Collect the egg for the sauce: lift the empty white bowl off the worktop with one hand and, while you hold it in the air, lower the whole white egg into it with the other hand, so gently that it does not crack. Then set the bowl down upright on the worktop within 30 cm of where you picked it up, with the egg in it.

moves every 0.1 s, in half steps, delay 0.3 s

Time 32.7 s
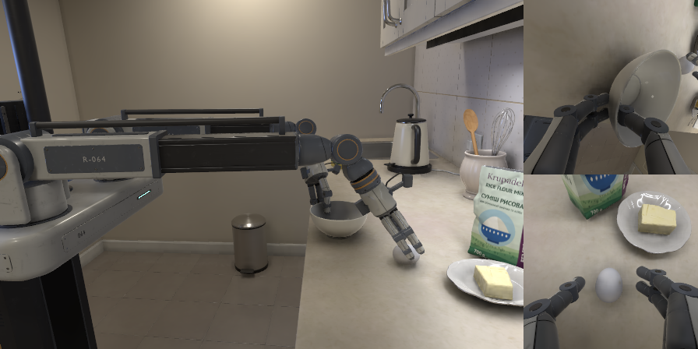C514 R575586428551585489490494401071t500455645i512544647m488544647e518533434 L541587487515585449525447419000t500507645i512492646m488493646e507534517

hold
R496498499
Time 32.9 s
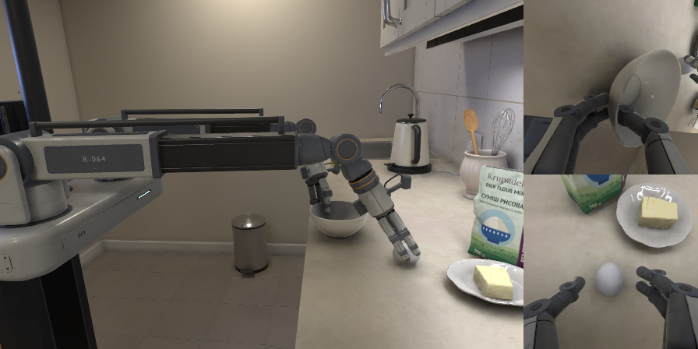C514 R573587428550586489488494401071t500455645i512544647m488544647e518533434 L541587487516585449525447419000t500507645i512492646m488493646e507534517

hold
hold
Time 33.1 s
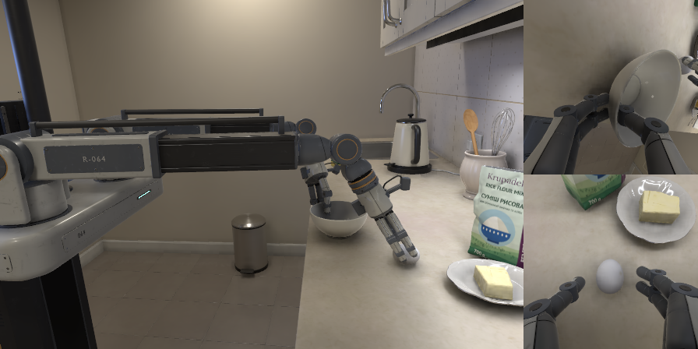C514 R572587429548587490488495401071t500455645i512544647m488544647e518533434 L541587487515585449525447419000t500507645i512492646m488493646e507534517

R500504500500502500500t500504500i500496500m500496500
R502512500500504500500t500505500i500495500m500495500
R504516499500506500500t500505500i500495500m500495500
R504516499500506500500t500505500i500495500m500495500
